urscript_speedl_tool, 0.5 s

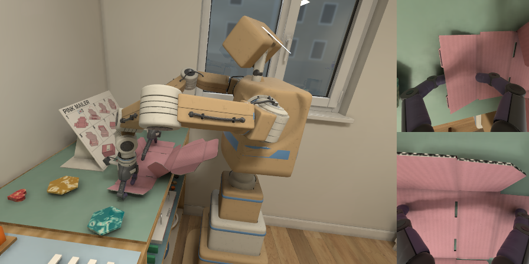R -220 522 963, -18 98 3, 12 -1 99, 126, tips 0 -102 126, 0 102 128. L -220 509 621, -7 98 18, 13 -17 98, 44, tips 0 31 130, 0 -30 130. Base. Camera 530, 3 37 93, 100 -8 0

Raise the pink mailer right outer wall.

speedl(in_tool([0.000, 0.000, 0.000, 0.00, 0.00, 0.00]), a=5) # right
rq_move(0) # right
set_thumb([0.000, 0.000, 0.000]) # right
set_index([0.000, 0.000, 0.000]) # right
speedl(in_tool([0.001, 0.083, 0.013, 0.00, 0.00, 0.00]), a=5) # left
rq_move(166) # left
set_thumb([0.000, 0.000, 0.000]) # left
set_index([0.000, 0.000, 0.000]) # left
set_base([0.000, 0.000, 0.000])
